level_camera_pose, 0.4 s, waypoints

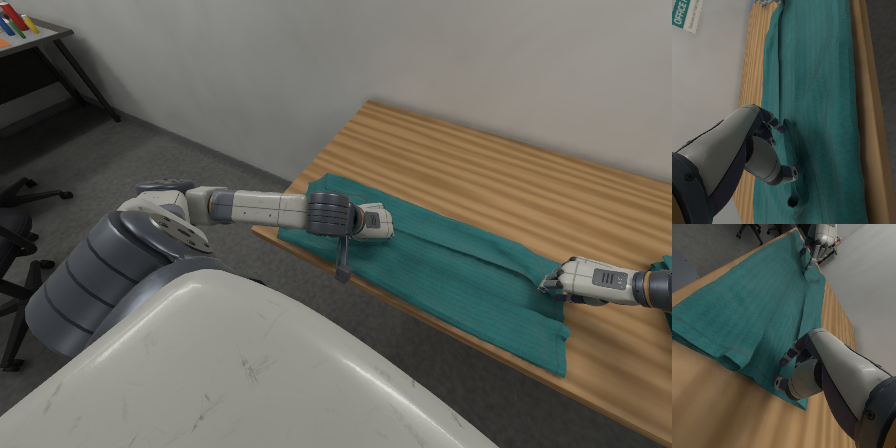R 472 534 197, 11 98 18, -86 0 51, 7, tips 15 32 123, 15 64 125, 7 44 68, -10 41 60, -21 40 55. L 82 523 344, -5 91 42, -99 0 -11, 38, tips 15 -10 124, 15 -84 125, 6 -44 74, -10 -40 66, -22 -39 60. Base. Head 39 54. Camera 559, 0 81 58, 100 0 0
R618634299511598518414500551007t500500500i500500500m500500500r500500500l500500500 L521631336495591542401500489038t500500500i500500500m500500500r500500500l500500500 B500500500 E500500

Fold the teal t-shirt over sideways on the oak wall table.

R617629296511598518414500551017t500492501i500505500m500500503r500500503l500500503 L521627333498594535400499495038
